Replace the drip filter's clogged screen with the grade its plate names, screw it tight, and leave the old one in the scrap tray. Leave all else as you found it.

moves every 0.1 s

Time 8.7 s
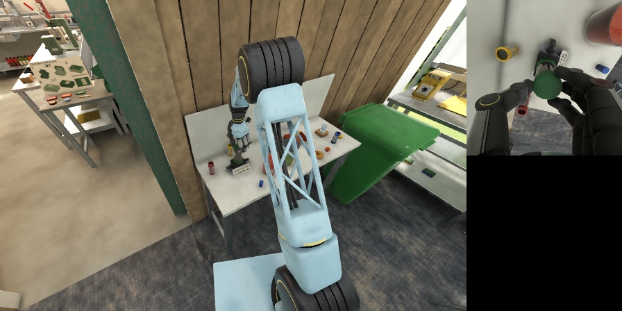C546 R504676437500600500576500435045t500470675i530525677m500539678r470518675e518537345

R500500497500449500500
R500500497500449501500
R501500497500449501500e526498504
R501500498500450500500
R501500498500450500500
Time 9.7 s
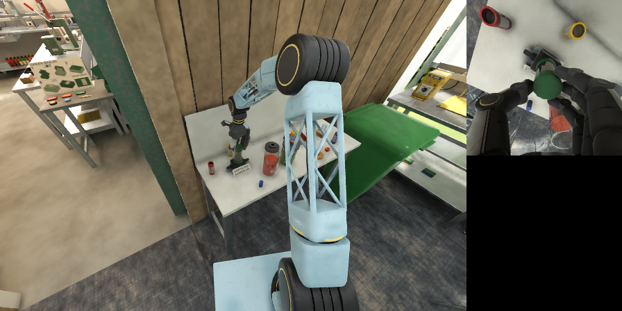C546 R505675435501600501543499590045t500471675i530525677m500540678r470518675e540537349

R502500500499452501500
R502500501499452500500
R501500501499452500500e524508507
R501500501499452500500
R501500502499452500500
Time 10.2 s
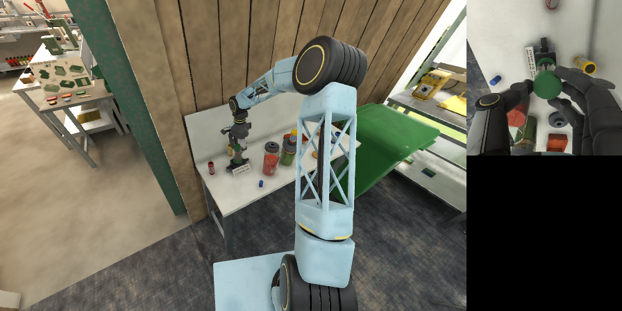C546 R507675435500600500458500591045t500471675i530525677m500539678r470518675e551540352

R500500502499452500500
R500500502499452500500
R499500502499452500500i500489497m500477495e523512508
R499500502500452500500
R499501502499451500500
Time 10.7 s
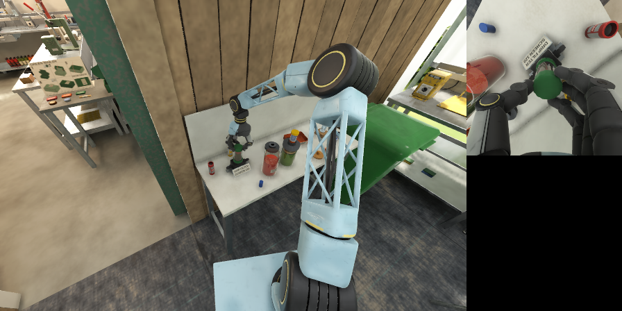C546 R507675437500600501403500525045t500471675i530525677m500539678r470518675e563545356

R498501501499451500500
R497501501499452499500
R497501501500452499500e518515508
R497501501500452500500
R497501500500452500500
